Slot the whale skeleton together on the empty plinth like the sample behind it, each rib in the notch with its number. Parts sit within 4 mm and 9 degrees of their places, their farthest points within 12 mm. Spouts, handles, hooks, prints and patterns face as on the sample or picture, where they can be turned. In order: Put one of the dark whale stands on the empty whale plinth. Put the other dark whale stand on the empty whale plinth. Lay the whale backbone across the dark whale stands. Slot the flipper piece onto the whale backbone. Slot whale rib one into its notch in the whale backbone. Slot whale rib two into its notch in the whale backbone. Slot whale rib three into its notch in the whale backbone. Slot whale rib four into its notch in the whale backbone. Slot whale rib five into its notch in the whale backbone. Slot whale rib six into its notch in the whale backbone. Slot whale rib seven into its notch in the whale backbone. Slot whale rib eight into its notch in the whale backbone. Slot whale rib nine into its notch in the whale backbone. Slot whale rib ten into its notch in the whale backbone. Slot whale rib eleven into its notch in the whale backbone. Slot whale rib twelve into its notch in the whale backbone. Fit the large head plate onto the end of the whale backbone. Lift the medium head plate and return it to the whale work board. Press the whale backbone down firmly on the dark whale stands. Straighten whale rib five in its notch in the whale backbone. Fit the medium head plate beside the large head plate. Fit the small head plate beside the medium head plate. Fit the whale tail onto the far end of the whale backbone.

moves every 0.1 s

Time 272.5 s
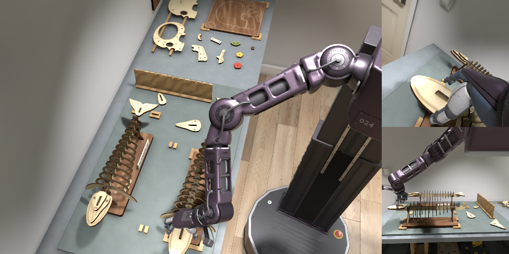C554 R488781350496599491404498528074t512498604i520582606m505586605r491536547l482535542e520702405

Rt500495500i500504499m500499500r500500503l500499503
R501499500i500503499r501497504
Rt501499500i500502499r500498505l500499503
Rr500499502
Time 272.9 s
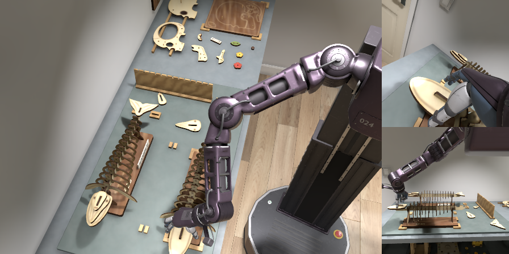C554 R488780350496599491404499528079t512493604i520584606m505585605r492533551l482534546e520701406

Rr500500502l501498503
R501499501503499499500t500512500i500490500m500488500r500500504l501499504
R501500501508498497500i500488500e501495489
R501500500508499496500t500511500m500488500l500500502
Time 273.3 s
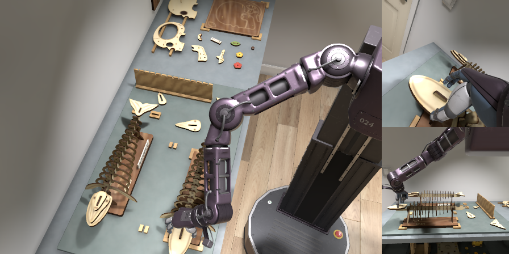C554 R488781351499600498404499526058t513504605i520574606m505575605r492533555l482533550e520701404

R501499500505500498500t500509500i500490500m500488500
Rt500511500i500489500m500488500
R501499501t500511500i500489500m500488500
Rt500510500i500495500m500495500
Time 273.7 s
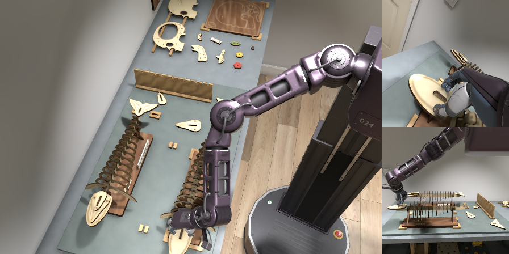C554 R488780351500600500404500527034t513515605i520563606m505561605r492533556l482533550e520700402

Rt500503500i500495500m500496500
Rt500504500
Rt500505499i500495499m500495499r500500499
Rt500501500i500498500m500499500r500501500
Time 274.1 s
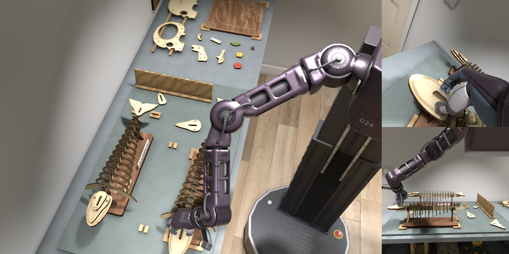C554 R488780351500600500404500527025t513521605i520558605m505557605r492533555l482533550e520700402

Rt500501500
Rt500499500i500501500
hold
hold
Rr500499500
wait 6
R501501500
R501503500
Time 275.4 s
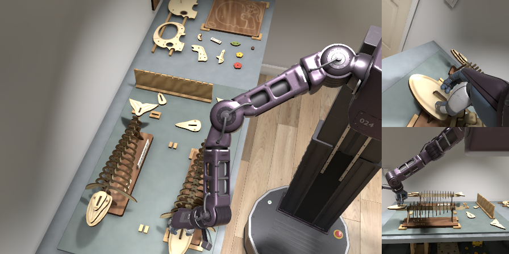C554 R488781351500600500404500527026t513520605i520559605m505558605r492533556l482533550e520700402

R501504500
R501504501
R502504501
R502504501
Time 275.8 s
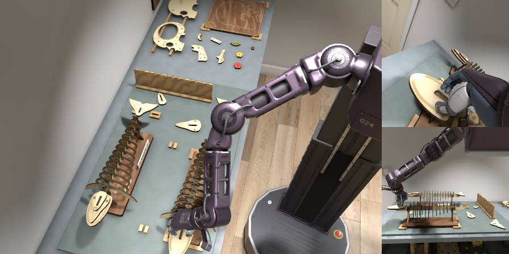C554 R488782351500600500404500527026t513520604i520559605m505558605r492533556l482533550e521701401

R502505500m500501500
R501507500
R502508501
R502509501
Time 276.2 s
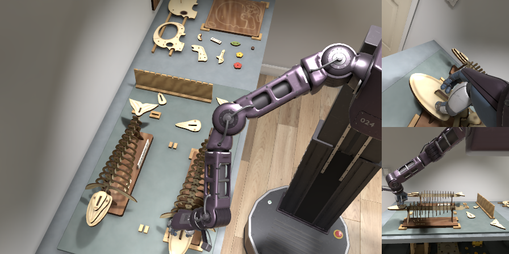C554 R488783351499600500404499527026t513520604i520559605m505558604r492533556l482533550e521702401

Rm500501502
hold
hold
hold
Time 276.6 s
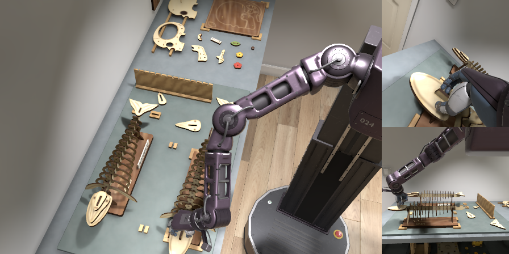C554 R488784351500600500404500527026t513520604i520559605m505558605r492533556l482533550e522702400

R501498500t500493500i500506500m500508501
R501492500t500479500i500518500m501523500
R501480500t500473499i500523500m500531498
R502469500t500481500m500519499
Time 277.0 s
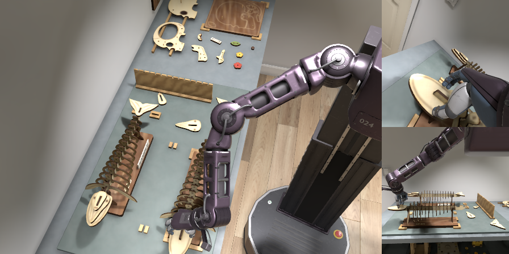C554 R488781351500600500404500527059t513504605i520574606m506577606r492533556l482533550e520700402

R502464500t500492499m500506499e490477508
R501466500t500499500e491474504
R501474500t500501500m500497500e493477502
R501483500e496486502
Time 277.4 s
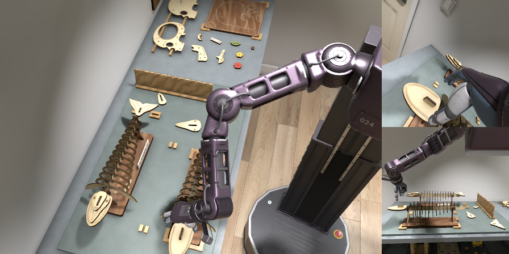C554 R488768351500600500404500526075t512496604i520582605m506583605r492533556l482533550e517691404

Re498492501
R501497500
hold
hold
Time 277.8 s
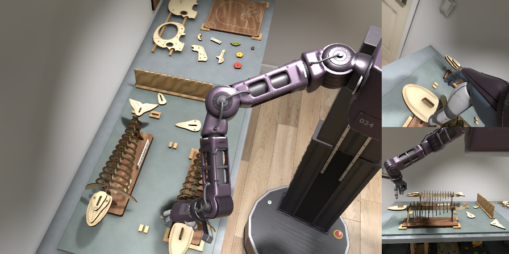C554 R488766351500600500404500527074t512496604i520582605m506583605r492533556l482533550e516689404

hold
R502494501e500496501
R502487501e500488501
R501481500e500482501
R501481500e500482500
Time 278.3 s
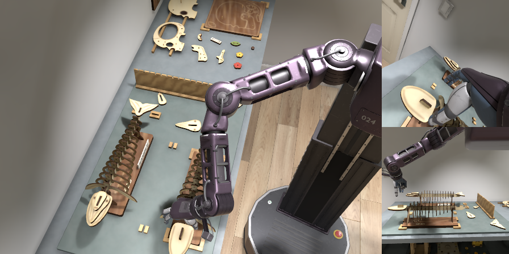C554 R488761351500600500404500527074t512496604i520582605m506583605r492533556l482533550e516685405

R501487500e500487500
hold
hold
hold
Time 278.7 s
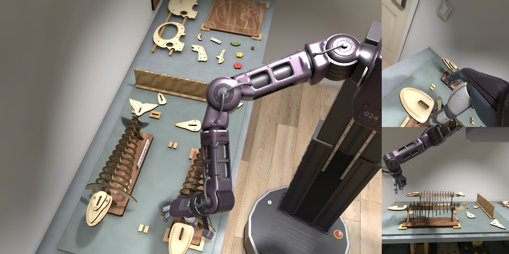C554 R488758351500600500404500527074t512496604i520582605m506583605r492533556l482533550e516681404

hold
hold
R502500503
R503509515500504497500
R504524538500510493500
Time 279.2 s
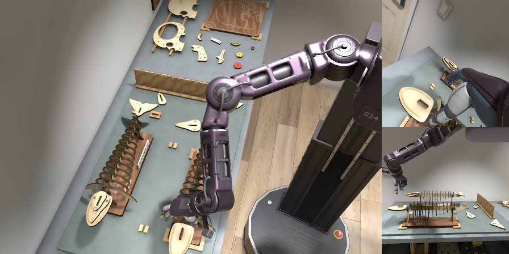C554 R488760353501600500404501529074t512496604i520582605m506583605r492533556l482533550e516682406

R505538564500517490500
R508544588500524488500
R511541603500529488500
R513530606501530491500e504501563
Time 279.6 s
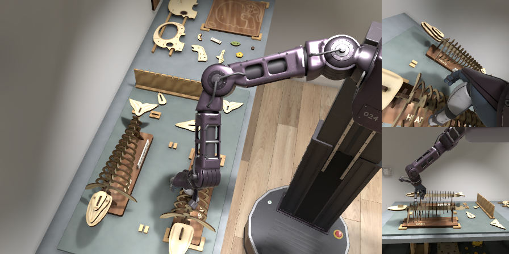C554 R491777386517599497419516557074t512496604i520582605m505583605r492533556l482533550e515686425

R512516595502528494500
R509506578503523497500
R507502555504516499500t494507501
R504502536504507499500t488513504
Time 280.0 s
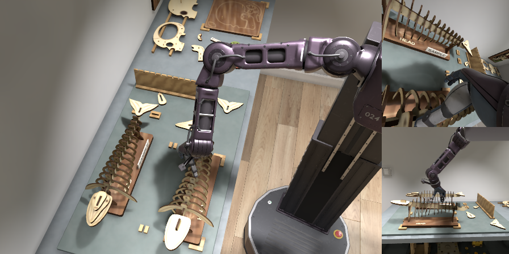C554 R495780414520597491444519581081t533482599i520582605m505583605r492533556l482533550e517682442

Rt481518506
Rt479521507
Rt475524507
Rt472527507
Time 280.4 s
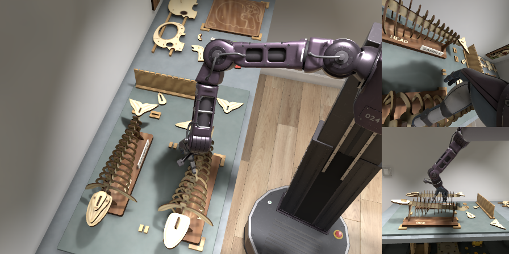C554 R495780417521597490447520582081t536482598i520582605m505583605r492533556l482533550e517681444

Rt470530506
Rt468533506
Rt468535505
R503505519504498501500t469536504
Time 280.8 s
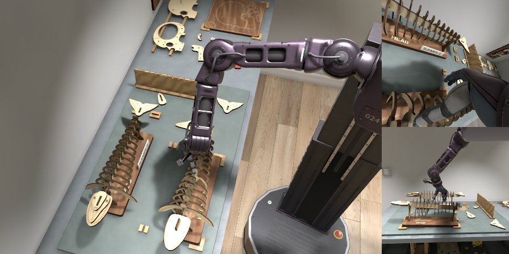C554 R495780416521597489447520582081t534484599i520582605m505583605r492533556l482533550e517681444

R505504532505502501500t469538503
R508501554506509501500t472538502
R511496583508518501500t471539502
R514488605510524503500t469540502
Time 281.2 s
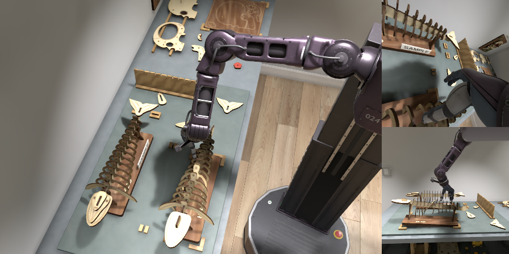C554 R497778435519598491461516591063t512508605i520583605m505582605r492533556l482533550e519676452

R511470599508528507500t494500499
R510458583509527509500t506480501
R508455564508524510500t509476501e510456515
R504463542506517508500t507484500e505465503
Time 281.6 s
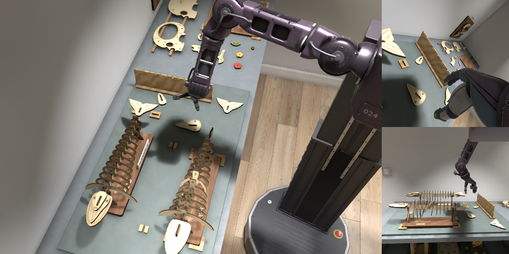C554 R500764472504600496498504600066t509504605i520583605m505582605r492533556l482533550e524659464

R500478523504509505500e501480497
R500492509
hold
R501500499
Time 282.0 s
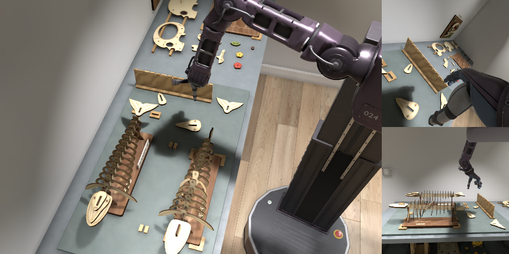C554 R500758478500600499505501600074t512496604i520583605m505582605r492533556l482533550e525653463

hold
hold
hold
R501500498
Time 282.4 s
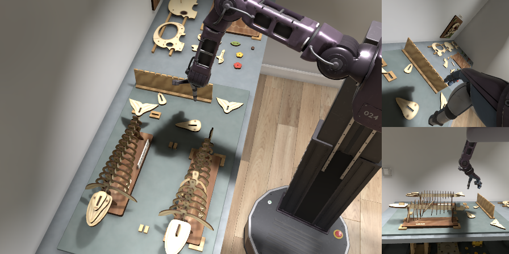C554 R500758478500600500505500600074t512496604i520583605m505582605r492533556l482533550e525653463

hold
R501500498
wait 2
R501500499
R501504499e499506500
R501511499e499513500
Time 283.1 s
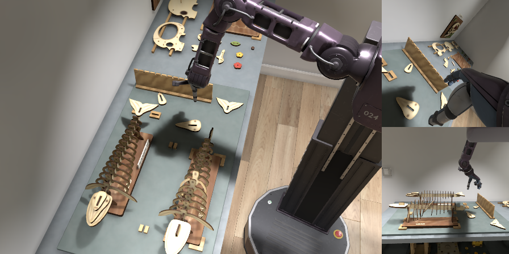C554 R500760478500600500505500600074t512496604i520583605m505582605r492533556l482533550e525654463

R501517499e499519499
R500518499e500521500
R500512499e501515501
hold
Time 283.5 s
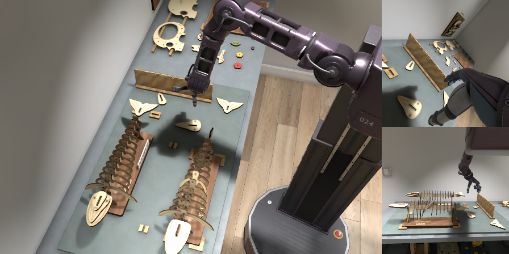C554 R500766478500600500505500600074t512496604i520583605m505582605r492533556l482533550e525661463

hold
hold
hold
hold
R501505499
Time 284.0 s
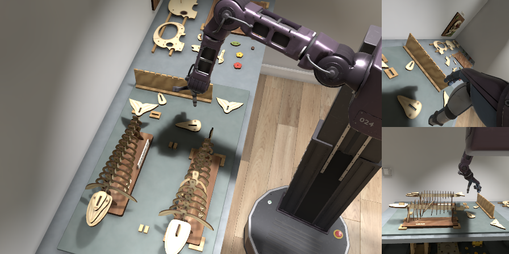C554 R500766478500600500505500600074t512496604i520583605m505582605r492533556l482533550e525661463

R501511499
R501519499
R501527499
R501535499501500500500
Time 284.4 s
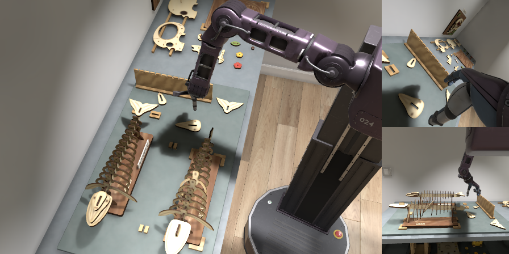C554 R500774478500600499505501600074t512496604i520583605m505582605r492533556l482533550e523667462

R501541499
R500544499
R501543499
R501538499
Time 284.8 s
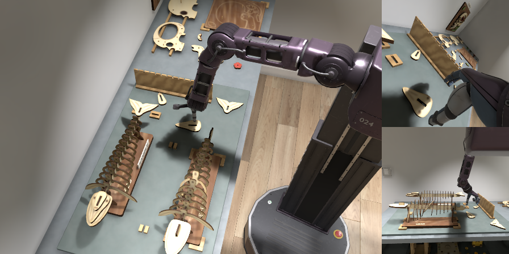C554 R500792478500600500505500600074t512496604i520583605m505582605r492533556l482533550e521685457

R501531499
R501522500
R501514500
R501507499
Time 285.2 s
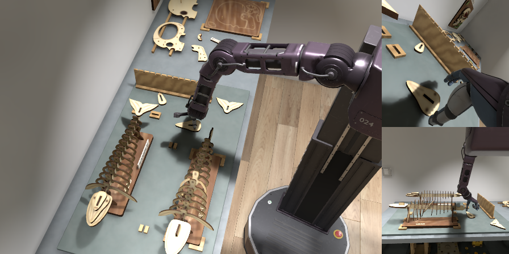C554 R500802478500600500505500600074t512496604i520583605m505582605r492533556l482533550e523695454

hold
hold
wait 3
R501498500
hold
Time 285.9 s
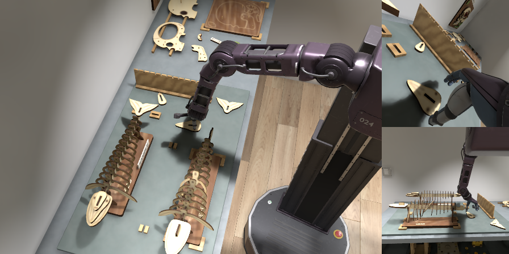C554 R500803478500600500505500600074t512496604i520583605m505582605r492533556l482533550e523696454

hold
hold
R500503499
R500508499
R501515499
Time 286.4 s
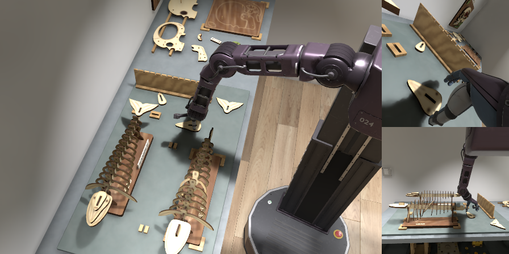C554 R500804478500600500505500600074t512496604i520583605m505582605r492533556l482533550e523698453

R501519499
R501520498
R501518498
R501514499
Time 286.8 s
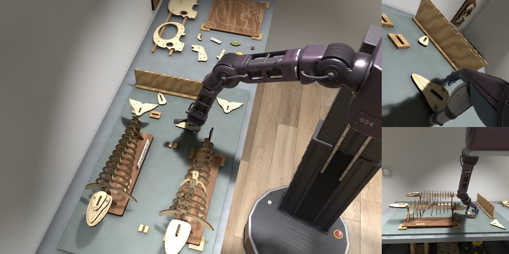C554 R500812478500600500505500600074t512496604i520583605m505582605r492533556l482533550e526707450

R501509500
R501504499
R501501499
hold
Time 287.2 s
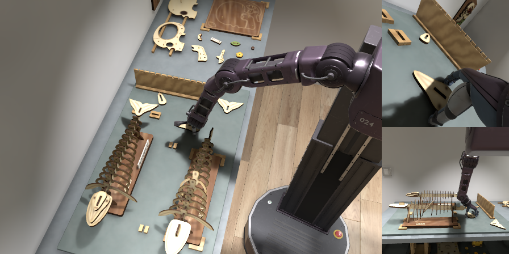C554 R500815478500600501505499600074t512496604i520583605m506583605r492533556l482533550e528710449

Rm500500501
hold
Re499502495
hold
Re497502492
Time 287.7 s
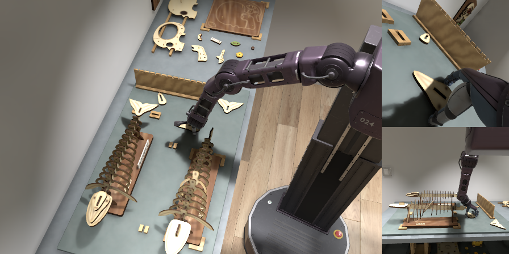C554 R500815478500600501505499600074t512496604i520583605m505582605r492533556l482533550e527710448

hold
Rt500506500i500495500m500495500e497502493
Rm500495500
Ri500495500m500495500
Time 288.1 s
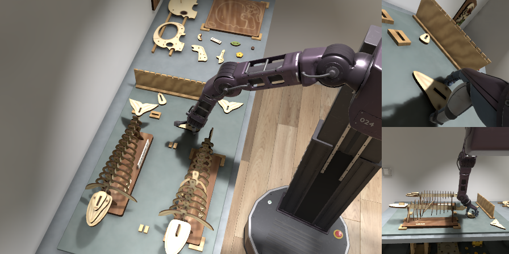C554 R500815479500600501505499600068t512500604i520579605m505581605r492533556l482533550e526710446

Rt500505500i500495500m500495500
Rt500506500i500495500m500495500
Ri500495500m500494500
Rt500506500i500495500
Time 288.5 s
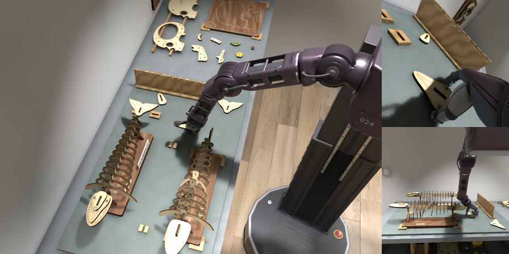C554 R500815479500600501505499600061t512503604i520573605m505579605r492533556l482533550e526710446

Rt500506500i500495500m500494500
Rt500506500i500495500
Rt500501500i500499500m500495500
Rm500495500
Rm500495500
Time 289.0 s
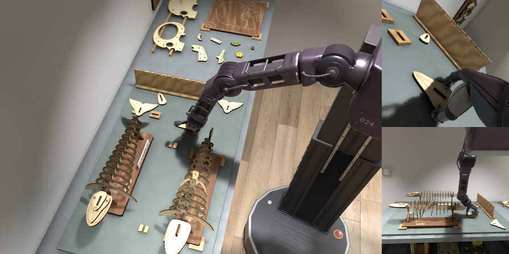C554 R500815479500600501505499600056t512504604i520572605m505574605r492533556l482533550e526710446

Rm500495500
Rm500495500
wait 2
Rt501507500i500497500m500498500
Rt501518500i500492500m500493500r500500498l500500498
Rt502528496i499487499m500488498l501500498
Rt502530496i499485499m500486498r500500497
Rt502529495m500485498l501501498
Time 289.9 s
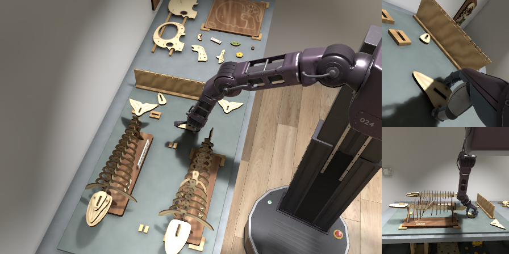C554 R500815478500600500505500600052t512507605i520571605m505572605r492533553l483533548e526710446

Ri499484498r500500498
Rr500500498l500500498
Rt502529494r500500498l500500498
hold
Ri498486498r500500498l500500498
R501497498
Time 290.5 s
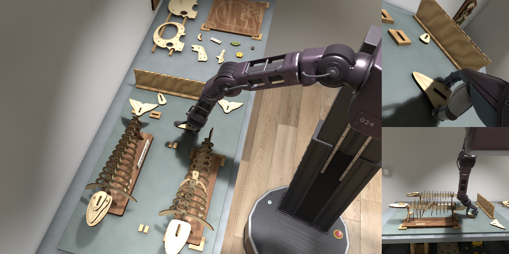C554 R500815478500600501505499600052t512507604i520570605m506572605r492533550l482533545e526710446

R501491498
R501480499500499500500t502529495m499486497r500501498l500501499
R501466500500498500500
R502455500500495500500
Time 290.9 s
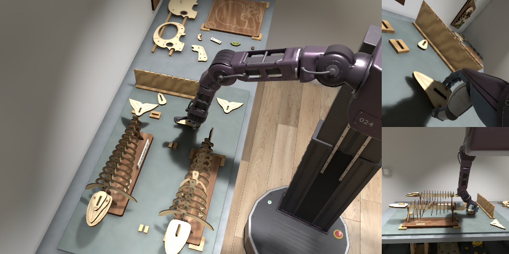C554 R499805478500600501503499600052t512507604i520570605m505572605r492534548l482534544e522701449

R502449499500492500500
R502446499500491500500
R501445499500490499500
R501445496500489499500
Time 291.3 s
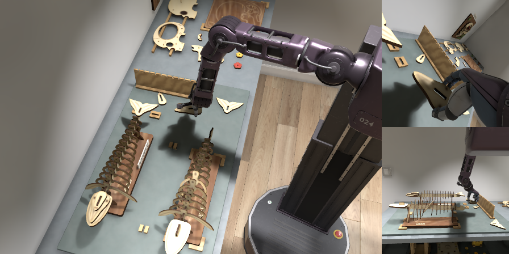C554 R500782478500600501489499599052t512507604i520570605m505572605r492534548l482534543e522678460

R500447489500488500500
R499456477500486500500
R497472462500485499500i499485498r500501499l500501499
R496486450500485499500
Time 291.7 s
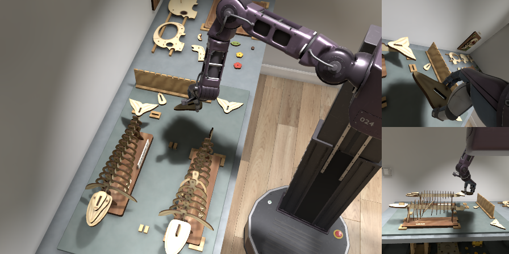C554 R499767467500600500469500595052t512507604i520570605m505572605r492535547l482535543e527663466

R495495445500486499500
R495499444500486500500
R495501444500486500500r499501500
R496501444500486500500
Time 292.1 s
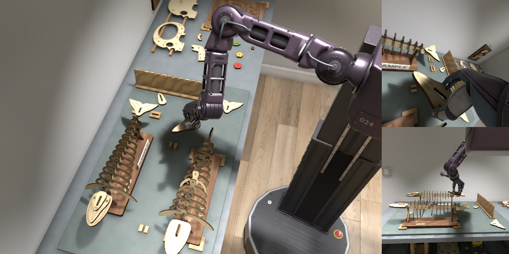C554 R496766444500600501451499587052t512507604i520570605m505572605r492535547l482535543e523669463

R496500445500487500500
R497500452499488500500
R498500467499492500500
R499500480500495500500
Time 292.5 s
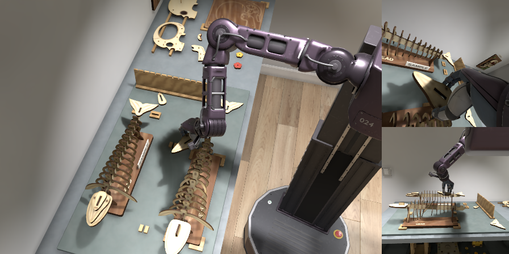C554 R495766427501600500439500579052t512507604i520570605m505572605r491536547l482535543e520676457

R500500485500496500500
R500500486499497500500
R500500485499497500500
R500500485500496500500e497506493
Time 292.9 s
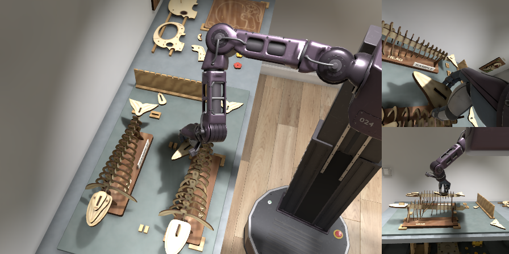C554 R494766421501600500435501576052t512507604i520570605m505572605r491536547l482535543e519679454

R500500483500496500500e496505491
R498500470500493501500
R496499455500489501500e488502467
R495498445501486501500e486497454
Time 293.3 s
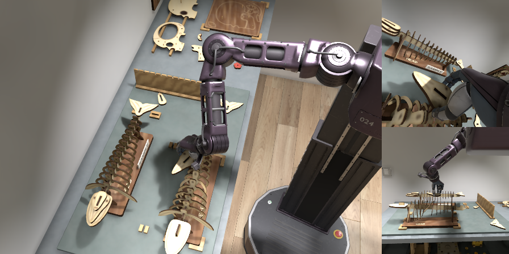C554 R493767407500600500426500567052t512507604i520570605m505572605r491536547l482535543e516681446

R495498444501486500500e489497454
R495499444500486500500
R496500446500487500500
R496500446499487500500
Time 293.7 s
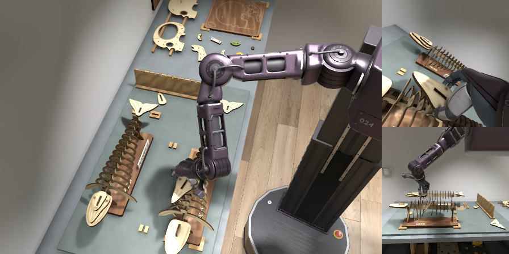C554 R490767384500600501414500551052t512507604i520570605m505572605r491536547l482535543e513681427

R497500446499486500500
R497500446500486500500e503503460
R497502446500486500500e505504459
R497510453499488501500e508509462
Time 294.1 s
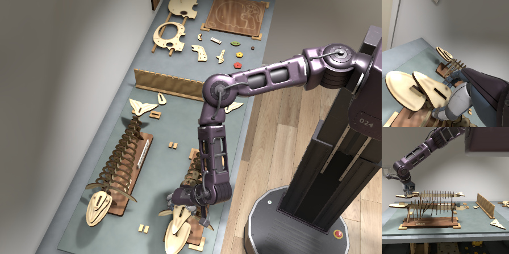C554 R488768361501600501406500533052t512507604i520570605m505572605r491536547l482535543e514683410

R498520464499491501500
R499521479499494500500
R500518491
R501510499
